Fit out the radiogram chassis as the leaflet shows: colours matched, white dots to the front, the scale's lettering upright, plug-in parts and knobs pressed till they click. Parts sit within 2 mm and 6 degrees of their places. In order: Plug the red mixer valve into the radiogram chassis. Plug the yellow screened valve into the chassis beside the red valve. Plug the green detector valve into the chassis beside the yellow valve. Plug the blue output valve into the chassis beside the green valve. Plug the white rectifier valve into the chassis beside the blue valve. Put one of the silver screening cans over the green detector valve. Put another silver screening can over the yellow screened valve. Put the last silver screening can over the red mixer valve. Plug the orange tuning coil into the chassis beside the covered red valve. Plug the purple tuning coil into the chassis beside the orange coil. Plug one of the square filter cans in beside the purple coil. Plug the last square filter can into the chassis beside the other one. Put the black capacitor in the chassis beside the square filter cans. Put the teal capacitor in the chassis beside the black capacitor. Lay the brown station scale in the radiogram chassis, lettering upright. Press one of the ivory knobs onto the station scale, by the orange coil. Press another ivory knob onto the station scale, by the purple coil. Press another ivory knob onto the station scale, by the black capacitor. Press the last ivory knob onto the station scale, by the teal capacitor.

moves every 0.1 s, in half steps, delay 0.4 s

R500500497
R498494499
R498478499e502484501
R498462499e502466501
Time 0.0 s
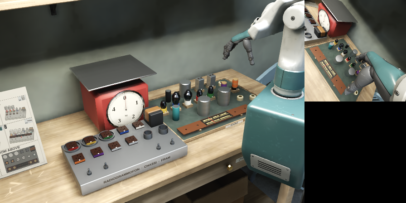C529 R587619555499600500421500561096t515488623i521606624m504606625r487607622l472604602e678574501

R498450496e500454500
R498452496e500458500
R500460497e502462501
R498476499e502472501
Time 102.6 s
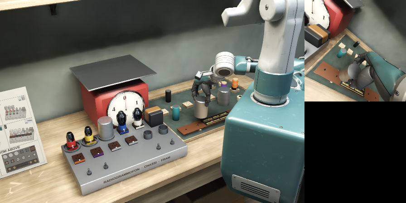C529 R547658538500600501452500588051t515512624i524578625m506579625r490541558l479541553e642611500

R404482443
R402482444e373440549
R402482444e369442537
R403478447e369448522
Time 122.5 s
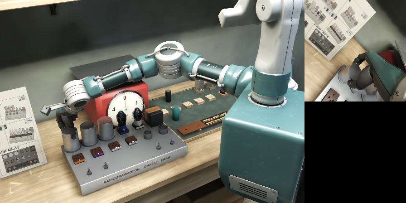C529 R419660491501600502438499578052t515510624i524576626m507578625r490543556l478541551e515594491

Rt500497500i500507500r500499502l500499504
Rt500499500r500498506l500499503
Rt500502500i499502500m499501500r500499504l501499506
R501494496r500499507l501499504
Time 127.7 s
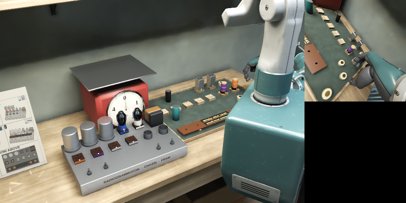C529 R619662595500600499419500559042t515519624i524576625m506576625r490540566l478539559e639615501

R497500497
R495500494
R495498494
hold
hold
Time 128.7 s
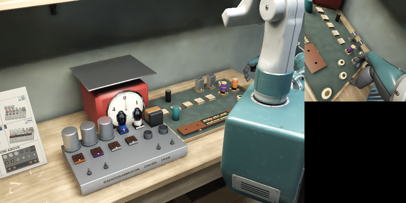C529 R619662595500600500419500559042t515519624i524576625m506576625r490540566l478539559e640615501

B471465540
B468461545
B467459547
B468461546
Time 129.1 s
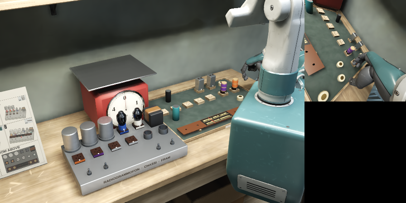C529 R616661598500600500417500556042t515519624i524576625m506576625r490540566l478539559e641615504

B472465541
B477472534
B484481524
B492491512
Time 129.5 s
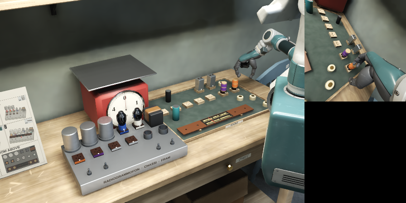C529 R610662609500600500411500545042t515519624i524576625m506576625r490540566l478539559e645615518

hold
hold
hold
hold
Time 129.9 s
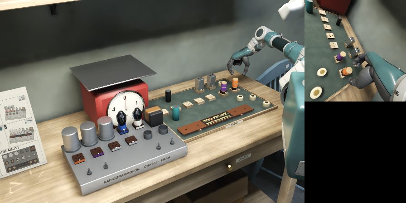C529 R604662616500600500407500537042t515519624i524576625m506576625r490540566l478539559e648615530

hold
hold
hold
R493498496
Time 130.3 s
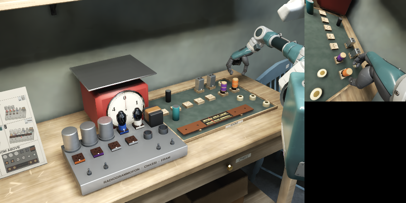C529 R603662616500600500407500537042t515519624i524576625m506576625r490540566l478539559e648615530

R486500496500498500500
R488500497
R493500496
hold
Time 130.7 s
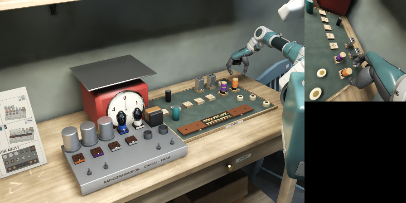C529 R604662616500600500407500537042t515519624i524576625m506576625r490540566l478539559e647615531

hold
R500498496
hold
hold
hold
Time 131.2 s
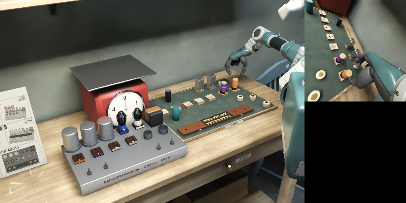C529 R602662616500600500407500536042t515519624i524576625m506576625r490540566l478539559e646615531

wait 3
R499516495
R498532492
R500538493
R500532496t500502500i500498500m500497500
R500526496t500505500i500496500m500495500
R500520496m500495500
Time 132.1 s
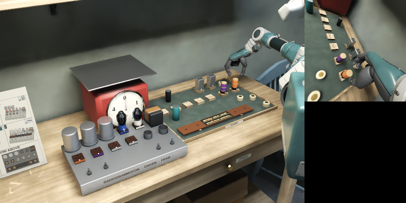C529 R602664616500600500407500536042t515519624i524576625m506576625r490540566l478539559e646615531

R500510493t500504500i500496500m500495500
Rt500503500i500496500m500495500
Rt500503500i500496500m500495500
R500498496t500503500i500496500m500495500
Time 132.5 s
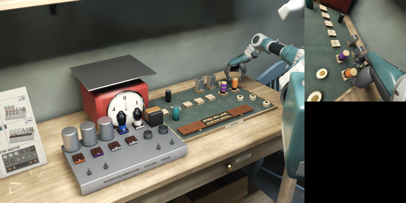C529 R602671616500600500407500536036t515521624i524573625m506572625r490540566l478539559e646617531

Rt500503500i500496500m500495500
Rt500503500i500496500m500495500
Rt500499500i500496500m500494499
Ri500496500m500500499
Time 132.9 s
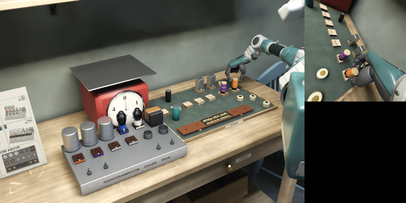C529 R602672616500600500407500536027t515525624i524568625m506566625r490540566l478539559e646617531

Ri500496500
Ri500496500
Ri500498500
Rt500505499m500498499
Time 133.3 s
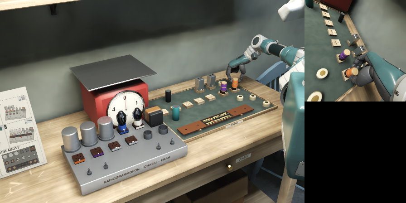C529 R602672616500600500407500536022t515525624i524563625m506562626r490540566l478539559e646617531

Rt500508498i499499499m500497499r500500497l501501498
Rt500508499i499498499
Rt501507499i499497499m500497500r500500497l501500497
Rt501508499i499495499m500496499r500500497l500500498
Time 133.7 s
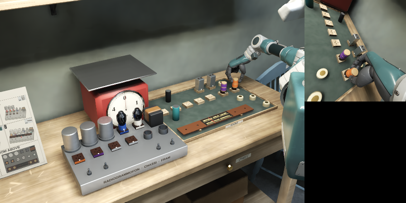C529 R602672616500600500407500536023t515524624i524561626m506563625r490540566l478539559e646617531

Rt501509498m500495498r500500497l500500498
Ri499495498r500500497l500500498
R499486495r500500497l501501498
R499468495m500496499l500501498
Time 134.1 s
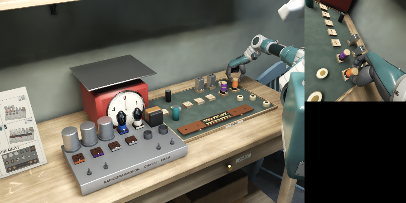C529 R602672616500600500407500536020t515527624i524561625m506562625r490540563l479540556e646617531

R497442493
R496416491r499501498l500501498
R483412474
R464426444
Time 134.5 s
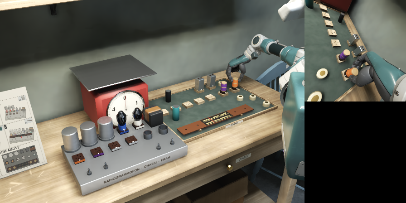C529 R602671616500600500407500536019t515527624i523561625m506562625r491540559l479540554e646617531

R445454416500500500500t501511498i499494499m500494498r500501499l500501499e540518472
R434478403t501513497i499494498e539522470
R431494401i499493498m499494497r500502499e532518473
R431498401499500502500e525514478
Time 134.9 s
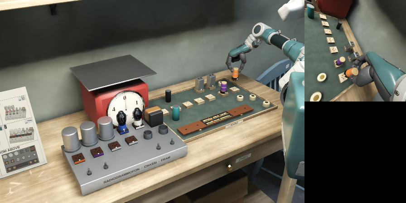C529 R599655613500600500407500536020t515527624i523561625m506562625r490541557l479541552e649614530

R429498400
R430498398i499494498m500494498
R430498398
R432500399499500502500e505502496
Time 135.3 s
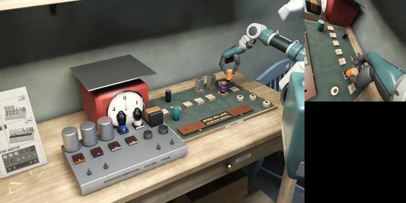C529 R587651594501600500407501536019t515527624i523561625m506561625r490542556l478542551e657618524

R430498403e495502504
R427498403e488496512
R423498406499498502500e479488520
R420498408e467482529
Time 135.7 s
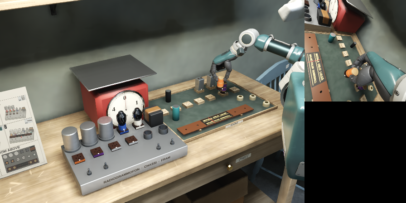C529 R573651574501600501407501536019t515527624i523561625m506561625r490543556l478542551e661618521

R417498413e457474537
R413498416e441470544
R411498419t501512497
R406498423499500502500t501509498i500496499m500496498
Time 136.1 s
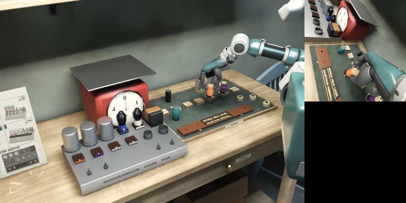C529 R558651556500600501407500536019t515527624i523561625m506561625r490543556l478542551e659617523

R406500428
R404500431
R402498435
R401498436
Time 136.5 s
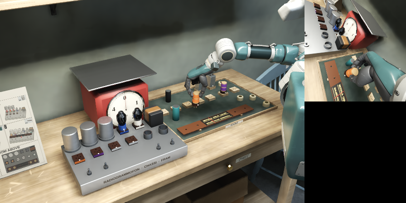C529 R540651539501600501407500536019t515527624i523561625m506561625r490543556l478542551e647611532

R401498436
R401498436
R402498437t501512497i499494498m500494498e375460491
R402498437t501513497e378462481
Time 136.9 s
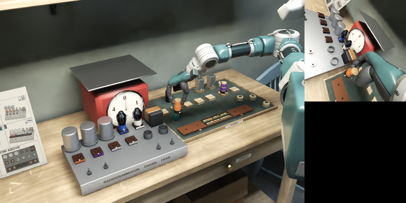C529 R519651526500600500407500536019t515527624i524561625m506562625r490543556l478542551e625600540

R402496437499500502500e382468472
R401498436t501515496i498492498m500492497
R400498438
R400498438
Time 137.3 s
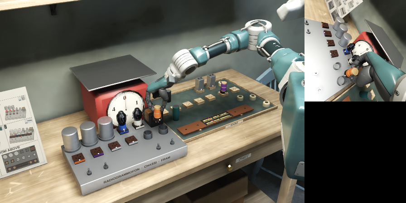C529 R499651514501600501407500537019t515527624i524561625m506562625r490543556l478542551e599591541

R402498437
R402498437502502501500e401494436
R401498439
R400496438
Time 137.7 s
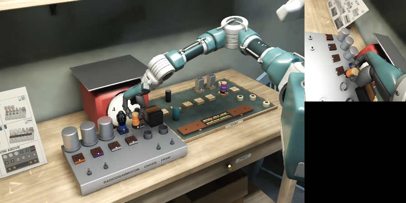C529 R478650501501600500407501537019t515527624i524560626m506562625r490543556l478542551e575586534

R400498438
R400496438
R401502439e424526404
R405510441e429528393
